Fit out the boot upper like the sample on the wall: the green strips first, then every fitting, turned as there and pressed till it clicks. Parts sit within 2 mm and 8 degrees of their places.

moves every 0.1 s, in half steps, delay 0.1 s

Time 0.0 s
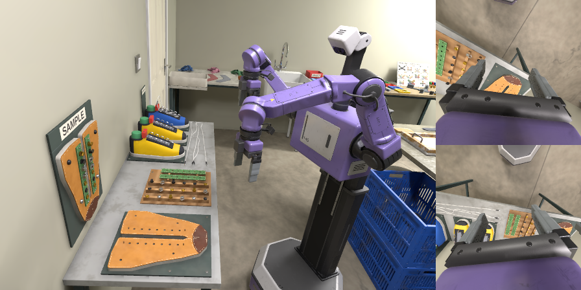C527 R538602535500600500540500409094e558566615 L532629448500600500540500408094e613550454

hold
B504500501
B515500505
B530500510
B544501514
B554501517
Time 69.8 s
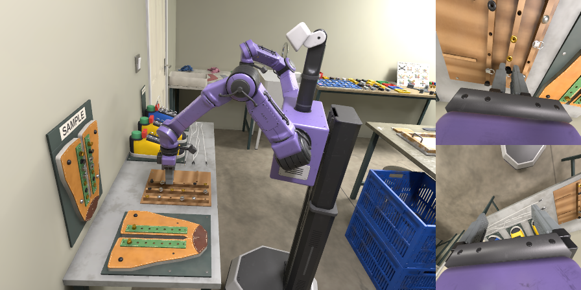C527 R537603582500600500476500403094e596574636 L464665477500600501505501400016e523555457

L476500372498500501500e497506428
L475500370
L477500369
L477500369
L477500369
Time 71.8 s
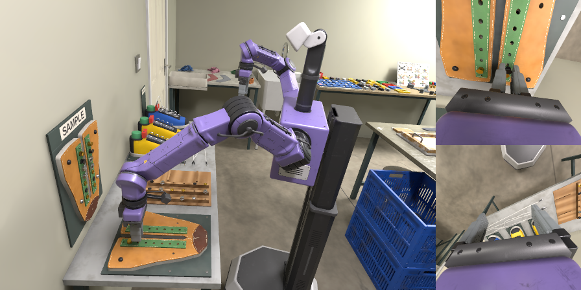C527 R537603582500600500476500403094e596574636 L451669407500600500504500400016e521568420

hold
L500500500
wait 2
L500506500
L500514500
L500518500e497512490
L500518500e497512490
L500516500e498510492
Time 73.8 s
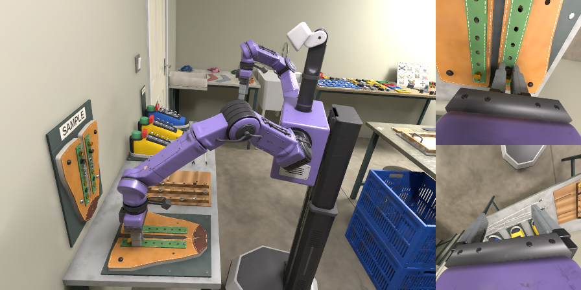C527 R538602582500600500476500403094e596574636 L451674407499600499504499400016e519571419

hold
L502514499
L502500499
L502496499
hold
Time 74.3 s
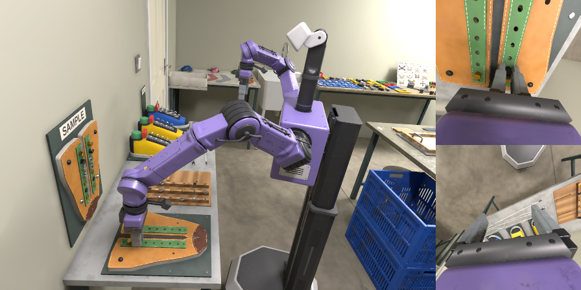C527 R537603582500600500476500403094e596574636 L451674407499600500504500400016e519571419

hold
hold
hold
L500496500500500500510
L500496500500500500505
hold
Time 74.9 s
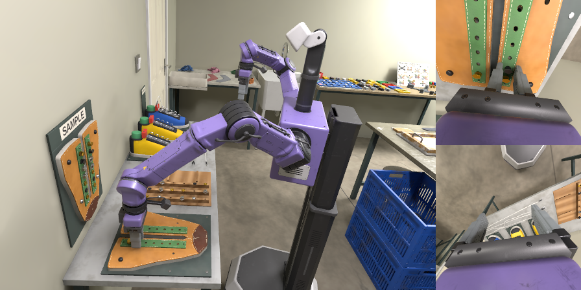C527 R537602582500600500476500403094e596574636 L451673407500600500504500400026e519571419

L501494502
L501486502
L499474504500504500500
L499468513500512500505
L498472538500540500500
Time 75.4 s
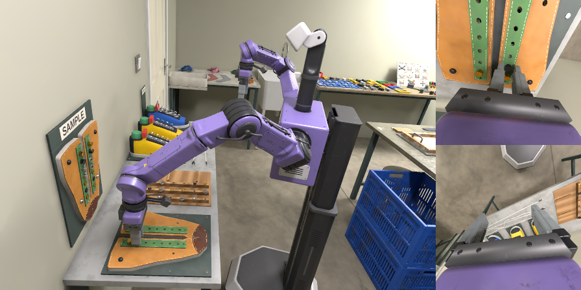C527 R537603582500600500476500403094e596574636 L451671408500600500503500400022e520570419

L495482566500572500500
L492492593500600500500
L492498608500618500500
L491500619500626500500
L491500620500630500500e486516504
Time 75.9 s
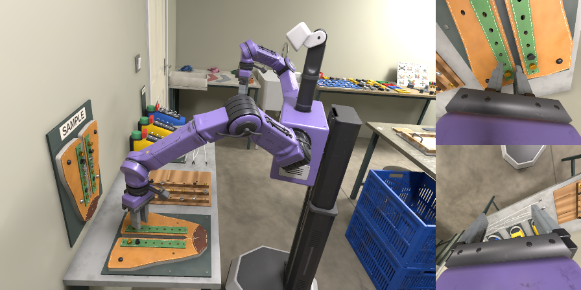C527 R537603582500600500476500403094e596574636 L449668423500600500447500415026e521568420

L491500620500632500500e481520505
L491498620500632500500e477524508
L491500619500632500500
L489500621502630499500
L489500621502630499500
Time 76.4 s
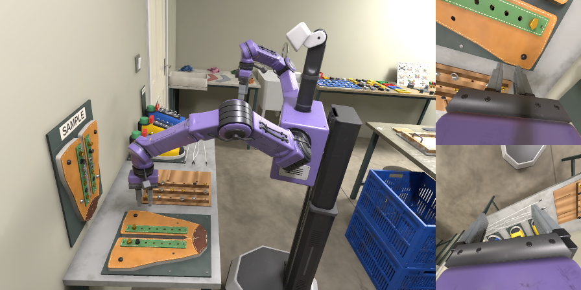C527 R537603582500600500476500403094e596574636 L447668448500600499400500494026e517571422

L491500620502630499500
L491500620501630502500
L491500620501630502500
L490498617501628502500
L490500610502622499500
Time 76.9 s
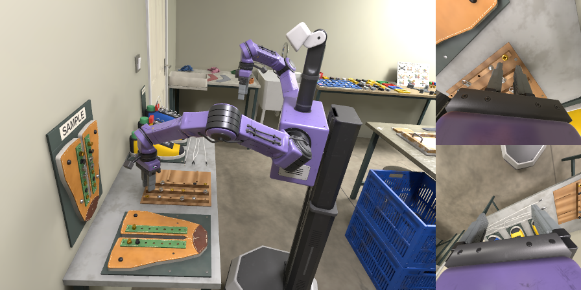C527 R537602582500600500476500403094e596574636 L445668473500600499436501577026e509577430

L493502595502604499500e472536543
L495504574502582499500e478532535
L496508547500552500500e485524523
L499510525501528502500
L499512511501512502500
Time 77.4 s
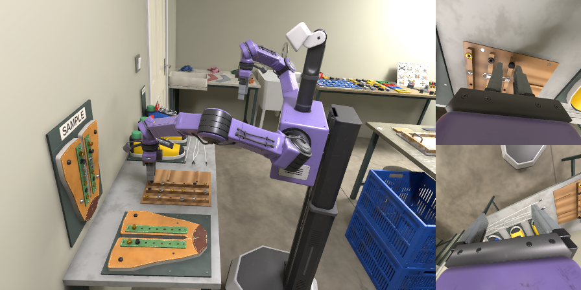C527 R537603582500600500476500403094e596574636 L444669490501600499494501600026e504584439

L501512504
L501508502
hold
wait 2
L500506500500502500500
L498512501
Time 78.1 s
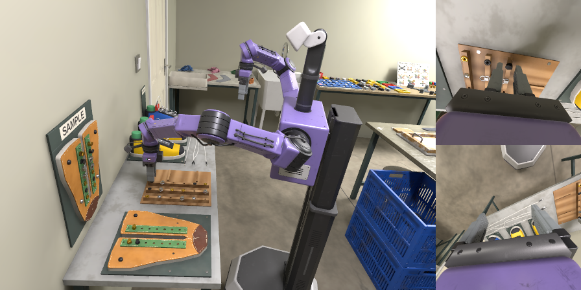C527 R537603582500600500476500403094e596574636 L444670491500600500497500600026e503585440

L498518501
L499518502500502500500
L499516502
L500512500
L500508500
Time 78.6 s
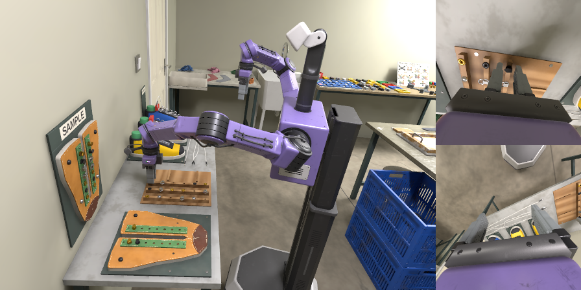C527 R537603582500600500476500403094e596574636 L443673491500600500499500600026e503587440

L502504499500500500474
hold
hold
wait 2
L500494500
L500486500
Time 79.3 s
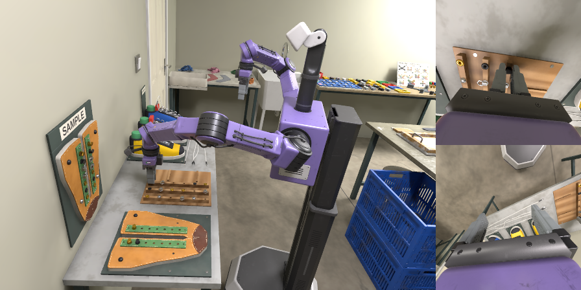C527 R537603582500600500476500403094e596574636 L444674491500600500499500600016e502587441

L500472500
L501460498500498500500
L500456485500482500500
L502460468500460500500
L505474443500424500500
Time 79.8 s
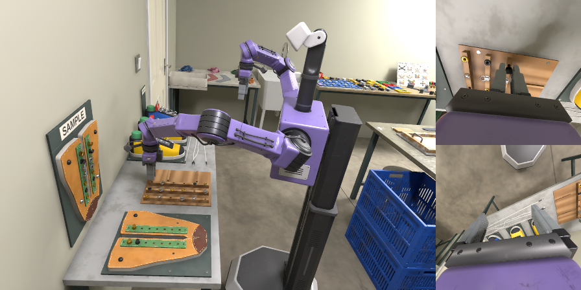C527 R537603582500600500476500403094e596574636 L444669491500600500496500600016e504584440

L508486421500394500500
L509494404501372498500e529466455
L512498397501364498500e532466456
L511500395499360498500e533466460
L511500395499360498500
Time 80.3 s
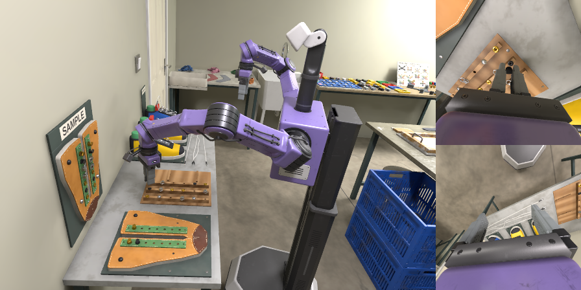C527 R537603582500600500476500403094e596574636 L445665475500600501431500573016e509577432

L511500395499358498500
L511500395500358500500
L511500395498360501500
L509500396498360499500
L509500396499360498500e522476496
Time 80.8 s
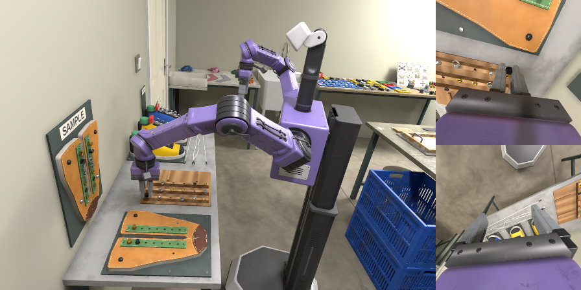C527 R537603582500600500476500403094e596574636 L447666453500600501402500480016e516569427

L509498396499360498500e520480497
L510498400500364500500e516482500
L509498404498370501500e512484505
L507500419498390501500
L506504436500412500500
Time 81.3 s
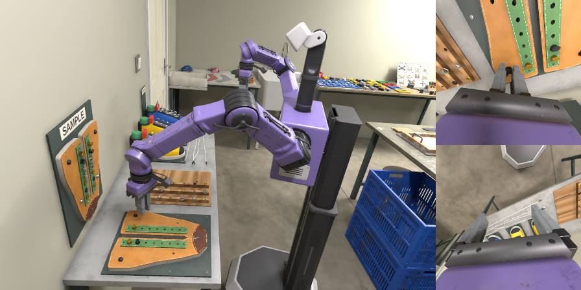C527 R537603582500600500476500403094e596574636 L449665432500600501463500407016e520565426

L504510460500444500500
L502514477500468500500
L501516489
L501512496
L502508499
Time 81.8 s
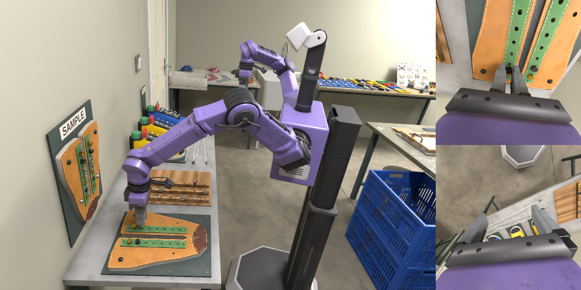C527 R537602582500600500476500403094e596574636 L450667424500600500504500400016e519565427

hold
L500502500
L500502500
hold
hold
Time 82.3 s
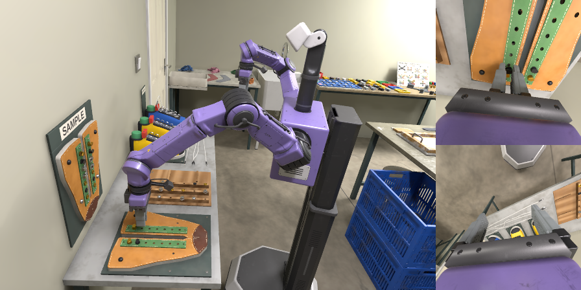C527 R537603582500600500476500403094e596574636 L450669423500600500504500400016e519565427

hold
L500506500
L500514500
L500518500
L500518500
L500516500
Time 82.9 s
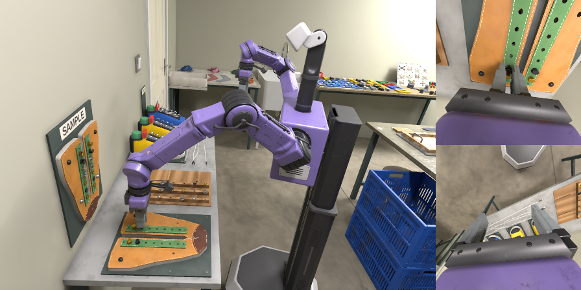C527 R537603582500600500476500403094e596574636 L450670423500600500504500400016e518566427

L502514501
L501512502
L500510500
L500506500
hold
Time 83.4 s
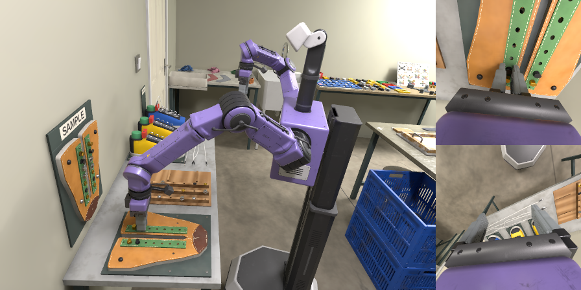C527 R537603582500600500476500403094e596574636 L450673424500600500504500400016e517567427

hold
L500508500
L500514500
L500524500
L500532500
L500534500
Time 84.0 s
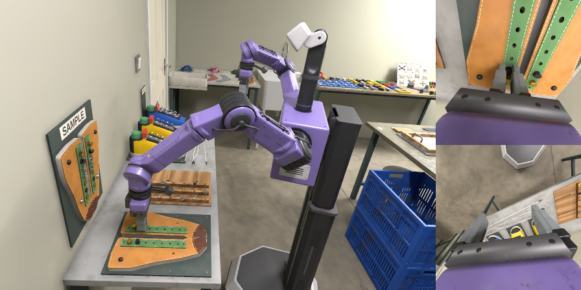C527 R538602582500600500476500403094e596574636 L450674424499600500504500400016e517568427

L500530500
L500514500
L502500499
L502496499
hold
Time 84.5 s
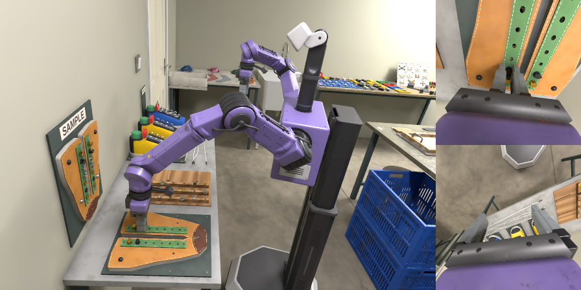C527 R538603582500600500476500403094e596575636 L450674423499600500504500400016e517568427

L500496500
hold
hold
hold
L500496500500500500510
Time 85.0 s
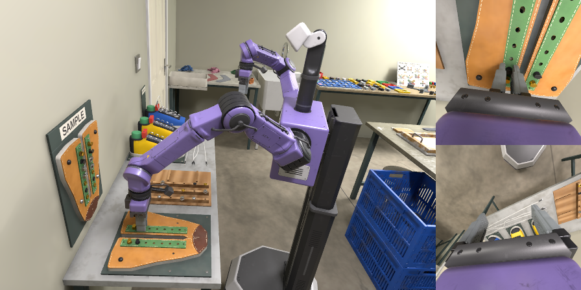C527 R537602582500600500476500403094e596574636 L450674423500600500504500400016e517568427

L500496500500500500505
hold
hold
L500496500
L500490500
L501480504500502500500
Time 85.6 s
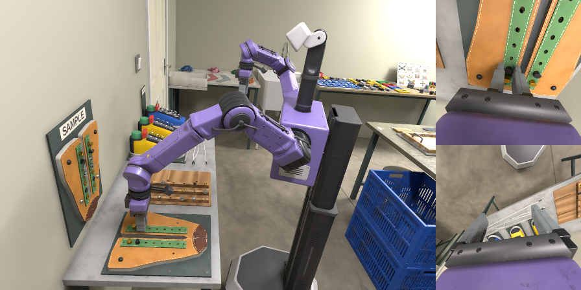C527 R537603582500600500476500403094e596574636 L450673423500600500504500400021e517567427

L502470508500506500500
L503468526500520500496
L505476557500544500500
L508488589500568500500
L510496613500586500500
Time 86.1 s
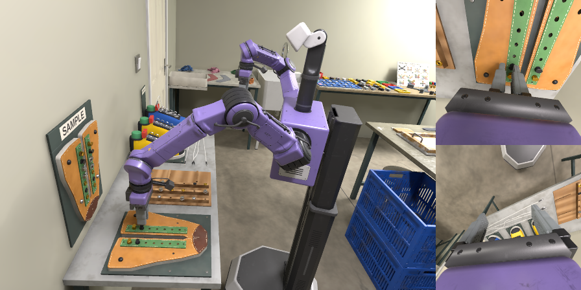C527 R537602582500600500476500403094e596574636 L451668427500600500494500400017e519564428

L511498625500596500500
L513500631500600500500e490502517
L513500631500602500500
L513500631500602500500
L512498629500600500500
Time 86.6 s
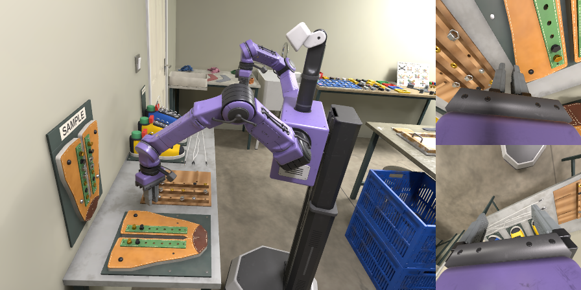C527 R537602582500600500476500403094e596574636 L453668452500600500434500425017e518564432

L512500627502596499500
L510500615502586499500
L509502595502572499500
L508506566500552500500
L504510538500530500500
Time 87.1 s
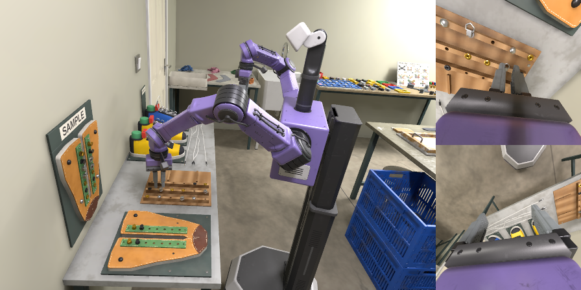C527 R537603582500600500476500403094e596574636 L455668477500600500402500482017e514566439

L503512518500516500500
L500512506
L501510502
hold
hold
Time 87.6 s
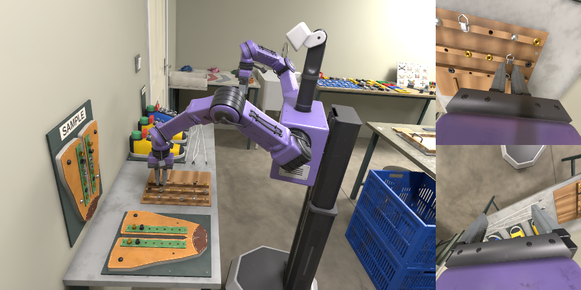C527 R537603582500600500476500403094e596574636 L455670482500600500400500496017e512568441

hold
L500506500
L498512501
L498518501500498500500
L500518500
L500516500
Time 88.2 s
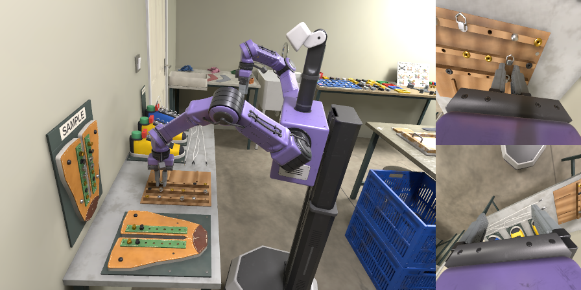C527 R537603582500600500476500403094e596574636 L455672482500600500400500496017e511569442

L500512500
L500508500
L500504500500500500483
hold
hold
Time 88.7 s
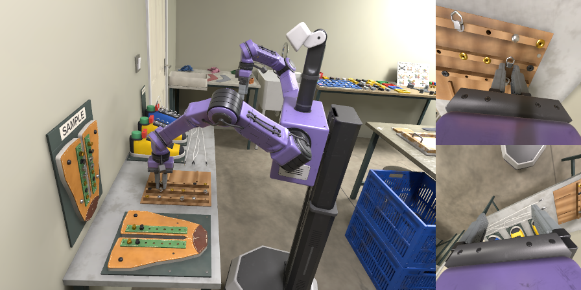C527 R537603582500600500476500403094e596574636 L455674482500600500400500495009e510570442

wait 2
L500494500
L500486500
L500472500
L501460498500498500500
L502456483500482500500e518480481
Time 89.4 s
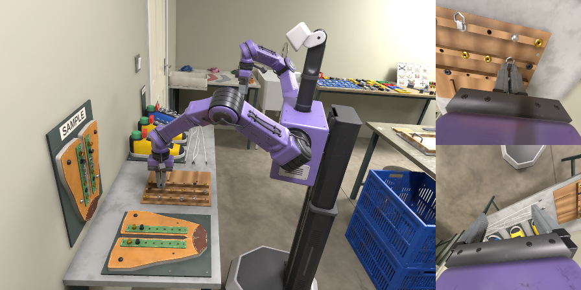C527 R537603582500600500476500403094e596574636 L455672482500600500400500495009e511569442

L501460465500460500500
L501474435500424500500
L502488408500394500500
L504496391500374500500
L504498383500366500500
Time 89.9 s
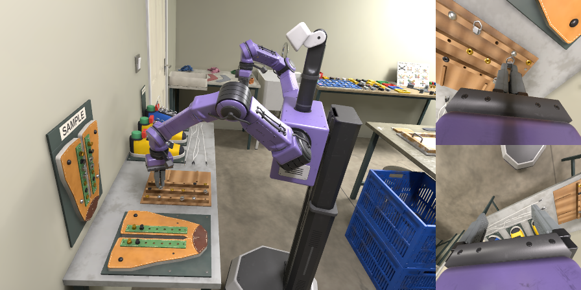C527 R537603582500600500476500403094e596574636 L456666471500600500412500452009e516564438

L501498382500362500500
L501500382500362500500
L503500381500362500500
L503500381499362498500e512490499
L503498381499362498500e506494498
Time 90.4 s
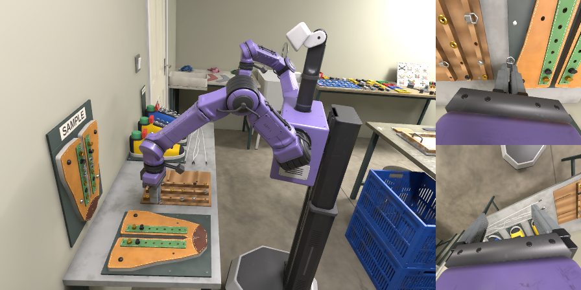C527 R537603582500600500476500403094e596574636 L456666447500600501491501400009e521558437

L503498381500360500500e502500499
L503500381498360501500e497502503
L503500381498362501500
L502500384498366501500
L501500390500372500500
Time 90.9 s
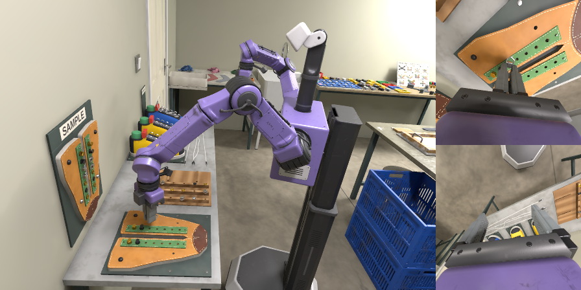C527 R537602582500600500476500403094e596574636 L457666422500600500579500439009e521558437

L502502406500392500500
L501504427500414500500
L502508454498444501500
L501512475498470501500
L501514489
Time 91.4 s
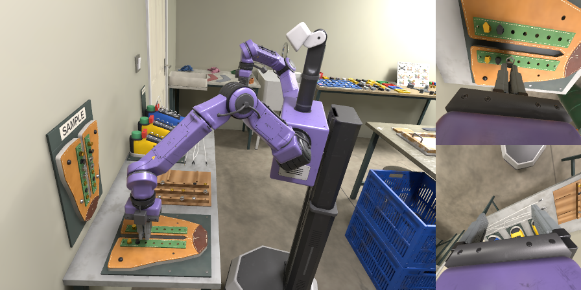C527 R537602582500600500476500403094e596574636 L457666406500600500600500501009e518562436

L499512496500496500500
L500508500
L500506500
hold
hold
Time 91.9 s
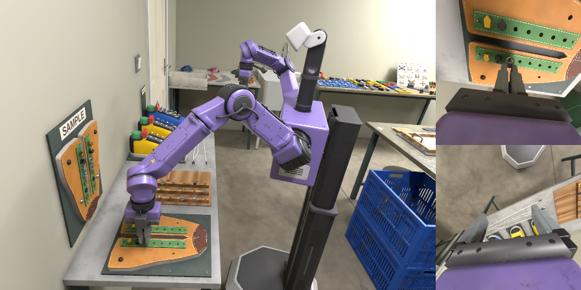C527 R537603582500600500476500403094e596574636 L457669405500600500600500504009e517563436

hold
L500506500
L501514502
L501518502
L500520500
L500516500
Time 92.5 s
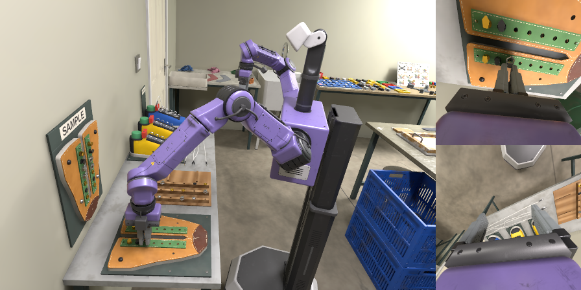C527 R537603582500600500476500403094e596574636 L457671405500600500600500504009e516564436

L500514500
L500512500
L500510500
hold
hold
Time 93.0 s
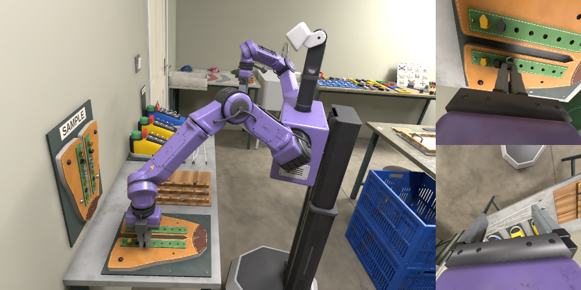C527 R537603582500600500476500403094e596574636 L457673405500600500600500504009e515566435

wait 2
L500508500
L500514500
L500524500
L500532500
L500534500
L502530499
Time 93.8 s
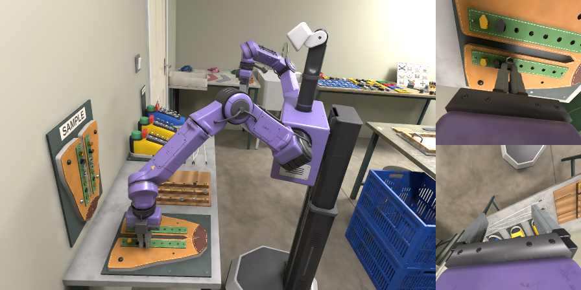C527 R538602583500600500476500403094e596574636 L457674405499600500600501504009e515566435

L502514499
L502500499
L502496499
hold
hold
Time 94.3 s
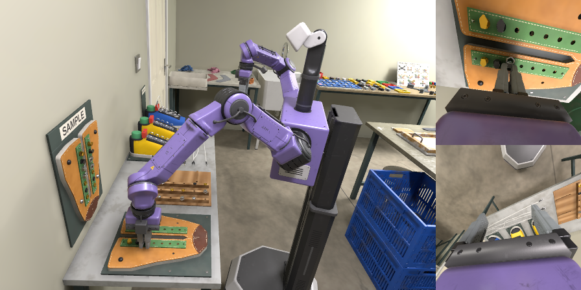C527 R537603582500600500476500403094e596574636 L457674405500600500600500504009e515566435

hold
hold
L500496500500500500510
L500496500500500500504
L500496500
L500492500
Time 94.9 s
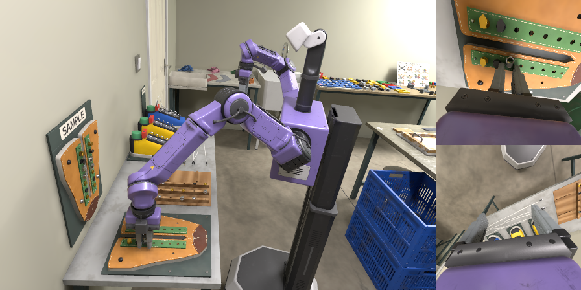C527 R537602582500600500476500403094e596574636 L457674405500600500600500504014e515566435

L501486502
L501476504500504500500
L502468514500512500504
L501472541500540500500
L498482571500572500500
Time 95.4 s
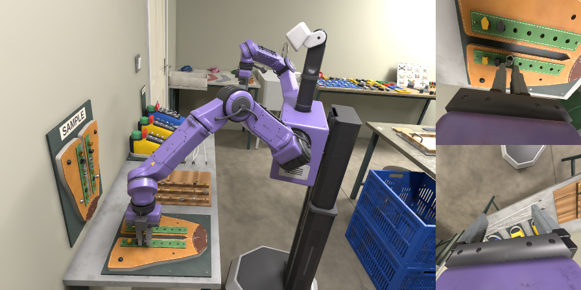C527 R537603582500600500476500403094e596574636 L457670406499600500600501502017e517564436

L498492600499600498500
L496496617499618498500
L497498627500626500500
L498500629500630500500
L498500629500630500500e505494503
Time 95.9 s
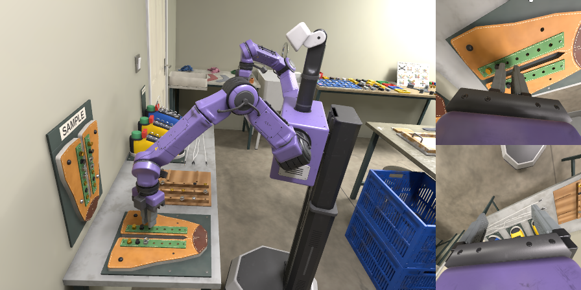C527 R537603582500600500476500403094e596574636 L457668425500600500579500439017e520559440

L496500630500630500500e501500502
L498500629502630499500
L498498629502630499500
L498498629502630499500
L498498629500630500500
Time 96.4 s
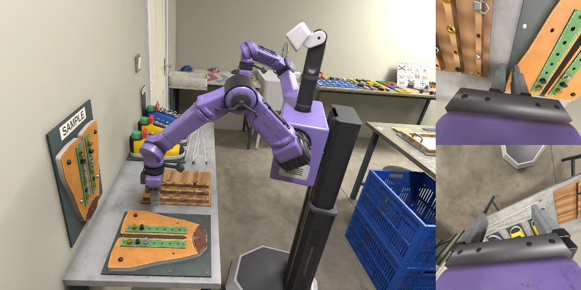C527 R537603582500600500476500403094e596574636 L456668452500600500497500400017e520559441

L498500629500630500500
L498500629500630500500
L497500625502626499500
L497500619502620499500
L498502600502602499500
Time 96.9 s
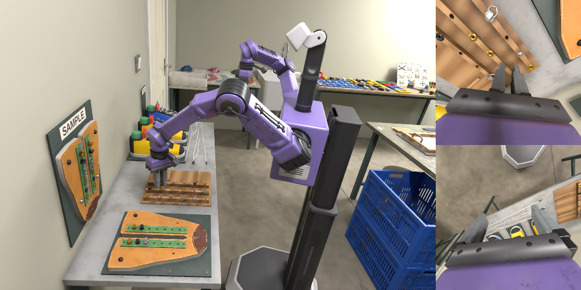C527 R537603582500600500476500403094e596574636 L455668478500600500418500443017e515564445

L499504581500580500500
L500508552501552502500
L500512529502528501500
L499514511
L501512504502504499500
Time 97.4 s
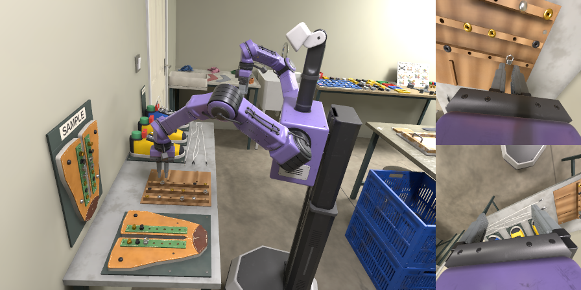C527 R537603582500600500476500403094e596574636 L455669494500600500400500494017e510569450

L500508500
hold
hold
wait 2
L500506500
L501512502
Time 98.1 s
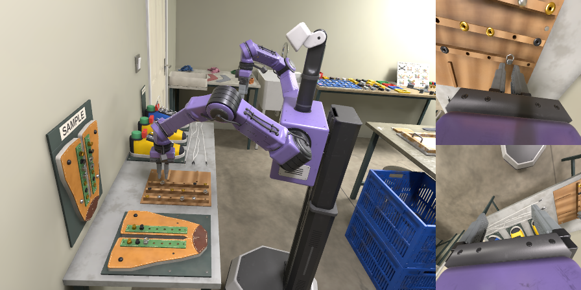C527 R537603582500600500476500403094e596574636 L455670495500600500400500496017e510570450

L501518502
L500518500
L500516500e493512498
L500514500
hold
